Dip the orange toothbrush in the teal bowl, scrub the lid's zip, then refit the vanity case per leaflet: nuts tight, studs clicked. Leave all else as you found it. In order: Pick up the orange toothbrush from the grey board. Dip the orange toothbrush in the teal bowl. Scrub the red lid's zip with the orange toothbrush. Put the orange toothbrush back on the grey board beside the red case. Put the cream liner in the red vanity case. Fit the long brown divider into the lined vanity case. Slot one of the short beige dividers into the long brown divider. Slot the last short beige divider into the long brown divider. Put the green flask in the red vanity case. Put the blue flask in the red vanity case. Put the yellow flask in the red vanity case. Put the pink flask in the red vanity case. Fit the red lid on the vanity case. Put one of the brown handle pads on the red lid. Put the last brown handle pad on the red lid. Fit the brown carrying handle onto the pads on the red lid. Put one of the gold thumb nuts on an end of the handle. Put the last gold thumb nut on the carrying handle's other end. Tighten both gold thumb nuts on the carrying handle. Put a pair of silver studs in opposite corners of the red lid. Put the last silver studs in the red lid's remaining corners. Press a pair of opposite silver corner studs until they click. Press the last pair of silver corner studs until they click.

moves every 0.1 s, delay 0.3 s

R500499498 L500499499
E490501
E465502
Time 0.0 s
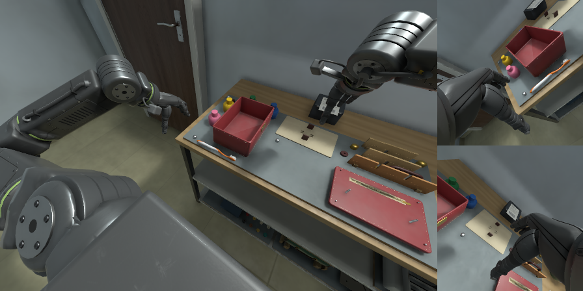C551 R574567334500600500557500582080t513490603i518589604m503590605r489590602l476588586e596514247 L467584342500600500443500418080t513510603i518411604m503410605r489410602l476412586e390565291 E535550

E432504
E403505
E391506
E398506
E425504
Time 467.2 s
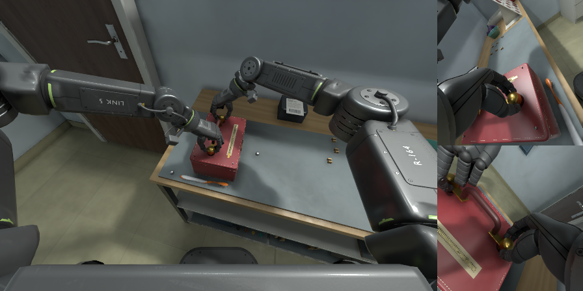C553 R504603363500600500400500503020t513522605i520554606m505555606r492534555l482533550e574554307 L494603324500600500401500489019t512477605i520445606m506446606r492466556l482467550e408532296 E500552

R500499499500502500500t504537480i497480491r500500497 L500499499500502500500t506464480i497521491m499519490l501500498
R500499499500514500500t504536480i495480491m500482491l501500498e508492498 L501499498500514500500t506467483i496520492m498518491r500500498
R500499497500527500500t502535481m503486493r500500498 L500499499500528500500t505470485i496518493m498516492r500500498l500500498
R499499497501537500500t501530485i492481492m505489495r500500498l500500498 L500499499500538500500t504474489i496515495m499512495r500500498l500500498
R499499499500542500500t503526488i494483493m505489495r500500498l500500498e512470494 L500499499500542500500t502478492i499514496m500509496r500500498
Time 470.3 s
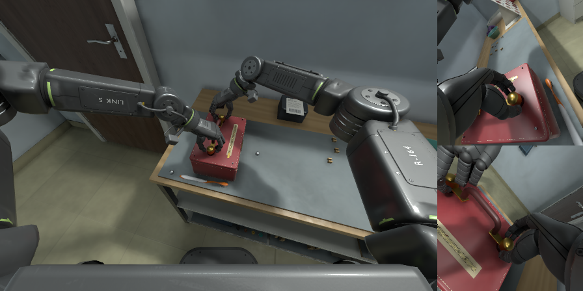C553 R504603363499600500400499503028t512519605i520559605m505560605r492534555l482533549e574554307 L494603324500600500401500490028t513481604i520440605m505440605r492466554l482467549e408532296 E500552

Ri500496500m500498500 Lt500498500i499502500m500502500
Rt501516495i499494498m500494497r500500499l500500499 Lt502480494i498510497m500509496r500500498l500500499
Rt504533485i498487495m500487493r500500498l500500498 Lt504465483i497518492m499516491l501500498
Rt506542476i497482492m499481490 Lt505461478i497521490m499519489r500500497
R500499499500505500500i497481492r500500497l501500498 L501499499500504500500t506462479i497521491m499520489l501500498
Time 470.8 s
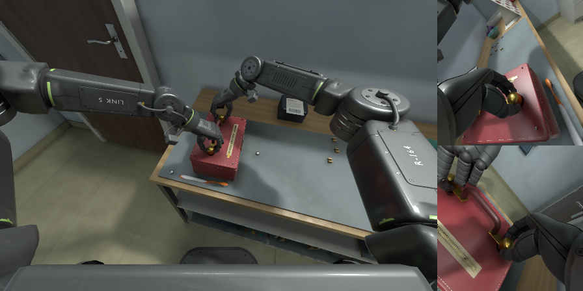C553 R504603363500600500400500503020t512522605i520555605m505555606r492534555l482533550e574554307 L494603324500600500401500490019t513478604i520445606m505446606r492466556l482467550e408532296 E500552

R500499499500516500500t504538478l501501498 L500499499500516500500t507464481i497520492m499520490r500500498l501500498
R500499500501528499500t504536480r500500498e515485495 L500499499500528500500t508466483i497518493m501519491r500500498e499517505
R500499500501536500500t504536480i500482493r500500498l500500498 L500500498500536500500t506470486i497517494m500515493r500500498l500500498e509530512
R500499501501540500500t505534482i500485494m503483492r500500498l500500498 L501499497500539500500t501476490i498514495m498511494r500500498l500500498
R500499500500540501500t505531485i499487495m504485493r500500498 L501499497500540500500t498482494i500511497m500507497r500500498
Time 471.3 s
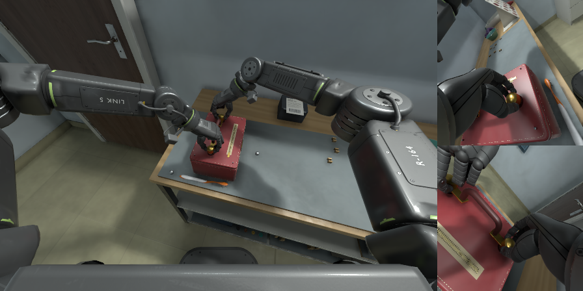C553 R504603363500600499400500509014t513527604i518553604m501554604r492534552l482533548e575553307 L494603325500600500400500496015t511475604i520447605m504447605r492466553l483467547e408534296 E500552

R500498500500535501500t505526488i496489496m503488495r500500498l500500498 L500499497500536500500t496486495i500510497m501503498r500500498l500500498
R500498500501523501500t506522491i496492497m501490496r500501498e497478498 L500499497500524500500t493488497i500509498m501502499r500500498l500499498
R500498500501512500500t508519493i497493498m500490496l500501498 Lt490489497i499511497r500499498
Rt509518494i497494498m500491496 Lt489487495i499512496m501503498
Rt510518494m500490496r500501499 Lt489486495l500499499
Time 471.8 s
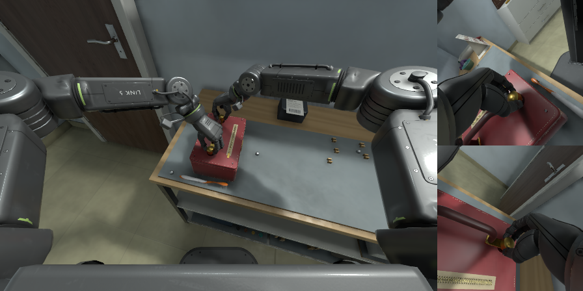C553 R504603362500600499419500558013t508527603i522552604m505555605r492534549l482534545e580542305 L495603325500600500412500547014t520475604i519445606m504450605r492466550l482467545e413544301 E500552

Rt511518494 Lt488486495r499499499
Rt510517495i498495498m500491497 Lt488481493i498513496m501504498
Rt504507499i499498500m500496499 Lt489478491i498515495m501506497l500499500
Rt499500500i500501500m500501500r500499501 Lt488478491r500499499
R500498501500502500500t500499500
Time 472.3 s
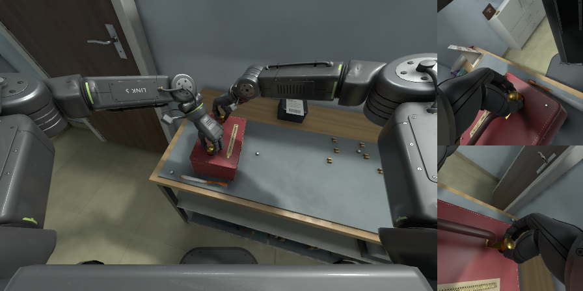C553 R504603362500600500425500566015t507526604i521552604m505555605r492535548l482535543e579539304 L495603325500600500416500555014t519475604i520445606m504451604r492465548l482466543e415545302 E500552

R500498500500500500500t500499500i500501500m500502500 Lt487479491
R500498499500485500500t500499499i500502500m500503500 Lt487480492i498514495m501505497
R500499498500466499500t500496499i500504500m500505500 Lt487482493i498513496m501504498
R501499498500451500500t503491500i500510500m500508500r500500503l500498502 L500499497t488483493
R500499498500445501500t504497501i499504500m500501500l500499504 Lt488484494i499512496m502503498
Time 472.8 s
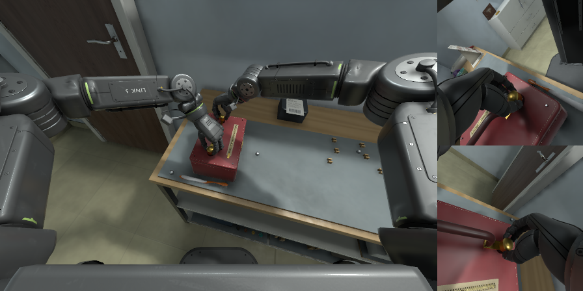C553 R504603363500600500425500567019t507523604i522554605m505556605r492534548l482535543e579539304 L495603324500600500416500555014t519475604i520445606m504451604r491464547l482465543e415545302 E500552

R500499498500456502500t504499501r500499503l500499504 Lt489485494
R500500498500473502500t503502500i499498500m500497500r500499503
Rt502501500 Li498511497m501502499
Rl500500501 Lt488482493i497512496m501503498
Rt501500500r499501503l500500503 Lt488478492i497514496m501505498
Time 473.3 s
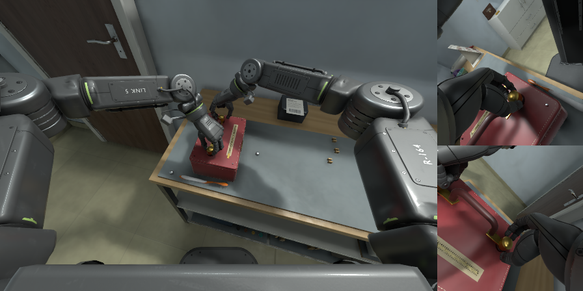C553 R504603363501600499401501513030t510518604i521561605m505560605r492534551l482533546e576552306 L495603324500600500416500555015t518475604i521445606m504451604r491464547l482465543e415545301 E500552

Rt501501500m500499500 Lt488478491i497514495
Rt501504500i499496500m500496500 Li498515495
Lt488480492i498514496m501504498
Rt500504500i500496500m500496500 Lt488482493i498513496
Rt500504500i500496500m500496500 Lt488483493i498511496m501503498
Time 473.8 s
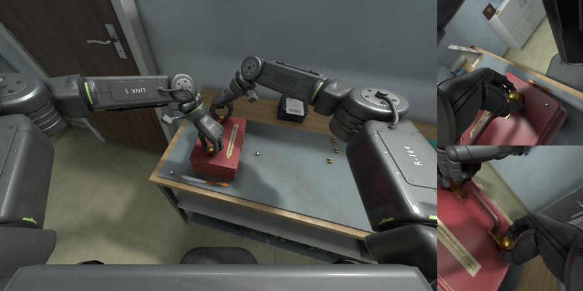C553 R504603363500600499400500503028t512519604i521560605m505559605r491534555l482533549e574554307 L495603324500600500416500555014t518475604i521445606m504451605r491464547l482465543e415545301 E500552

Ri500501500m501498500 Lt489485495i498510497m501502499
R500499498t500504499i499498499m500498499 Lt489486495
Rt502521492i498489496m500490495r500500498l501500498 Lt489485495i498511497
Rt505535482i498481493m499482491
Rt504531486i498484495m499484493r500500497
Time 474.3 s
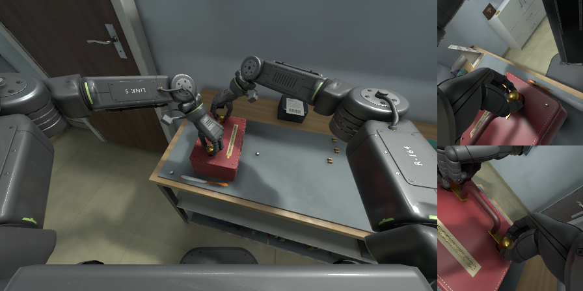C553 R504603363500600499400500503020t513523604i520556605m505555605r491534556l482533550e574554307 L495603324500600500416500555015t518475604i521445606m504450605r491464547l482465543e415545301 E500552

R500498498501501500500t505529487i498484495l501500498
R500499497501510500500r500500498e506493499
R500499498501523500500t506530485r500500498l500500498
R500499498500534500500t506529486r500500498l500500498
R500499498500538500500t507527488i497486495m501487494r500500498
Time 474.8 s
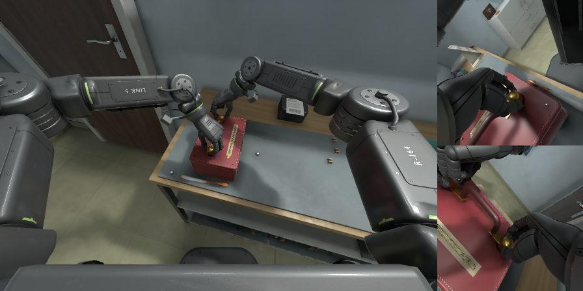C553 R504603363500600500400500503015t511526604i520555605m504553604r491534553l482533548e574554307 L495603324500600500416500555015t518475604i521445606m504451605r491464547l482465543e415545301 E500552

R499499498500539500500t508521492i497488496m501491496r500500498l500500498 Lt489486495i498510497m501501499
R499499498500539500500t510520492m501491496r500500498e498466497
R499498498500529501500t512521492i496489496r500501498l500501498 Lt489487495
R500498499501517501500t513522491m499489495r500501498 Lt489486495
Lt489484494i499511496m501502498
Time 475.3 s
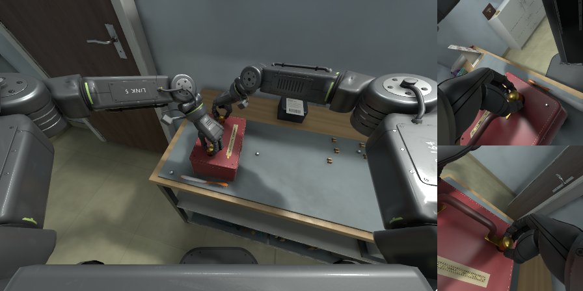C553 R504603363501600500411501545014t506527603i522554605m505553604r492534550l482533545e580545305 L495603324500600500416500555015t518475604i521445606m504451605r491464547l482465543e415545302 E500552

Lt488481493i498513496m501504498
Rt513524490i498487495m500491496r500501499l500501499 Lt488480492
Rt514525489i498486495m500490496 Lt488478491i497514496m501505498
Rt509516495i499492498m500494498 Lt495487496i499509498m500503499
Rt501503500i499499500m500499500r500499500l500499501 Lt498498500i500502500m500501500
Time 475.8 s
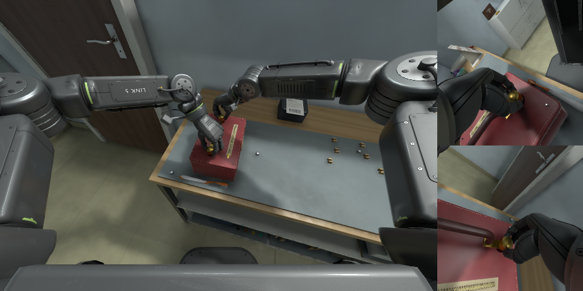C553 R504603363500600501425499566014t508527603i520554605m504552604r492534548l482534543e579538304 L495603324500600500416500555015t518475604i521445605m504451604r491464547l482465543e415545301 E500552

Rt500499500i500501500m500501500r500499501l500499501 Lt500501500i500499500m500499500
Rt500498500i499501500m500502500 Lt499502500i500498500m500498500
Ri500502500 Lt499502500i500498500m500496500
Rt501498500i500503500m500502500 Lt499502500i500497499m500496500
Rt502492500i500508500m500508500r500500502l500500501 Lt497507500i500494499m501488500r500501502l500501502
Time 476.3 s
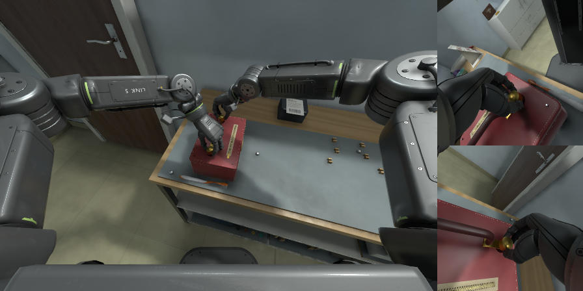C553 R504603363500600501425499566016t507525604i520555605m504553605r492534547l481534543e579538304 L495603324500600500417500555016t520477604i521444606m504451605r491464547l482465543e415545302 E500552

Rt504492501i500506500m501510500r500498502l500500503 Lt495507500i499494499m501487500r500501503l500501503
Rt504494501i500503500m501507500r500499504l501499503 Lt495505500i499496500m501491500r500502506l501502505
Rl501498503 Lt496501500m501497501l500501503
Rt502499500l501499503 Lr500500503l500500503
Rr500500502l501499502 L500499499r500500502l500500501
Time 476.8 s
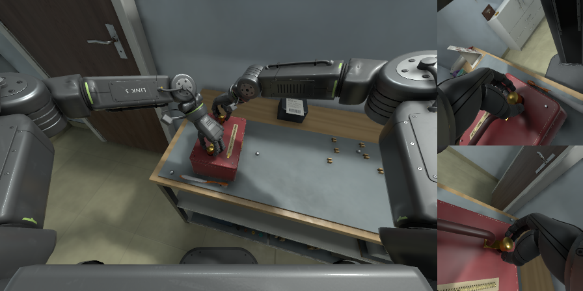C553 R504603363500600501425499566030t509519604i520562605m504560605r492534549l481534544e579538305 L495603324500600500417500556031t517483604i521438605m504440605r492465548l482466544e415545302 E500552

Rt501500500 Lr500500502l500500501
R500499499r500500502l500500502 Ll500500501
R500495499l500500501 L500495499
R500486499 L500486499r500500501
R500476499r500501501 L500476499l501500501
R500466499 L500467498
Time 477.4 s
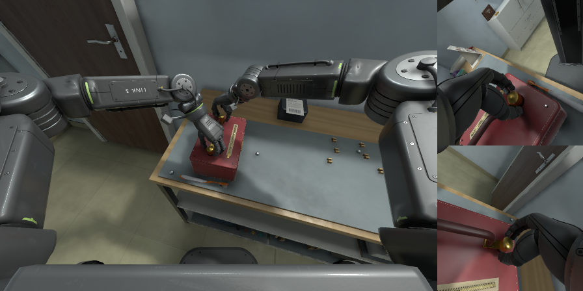C553 R504603363500600500425500566034t512516604i520562605m505563605r492533554l482532549e579538304 L495603324500600500417500556034t513484604i520437605m505437605r492466554l481467548e415545302 E500552

R500466498 L500466499
R500476498 L500476499l500501501
R500488498 L500488499
R500496499
hold
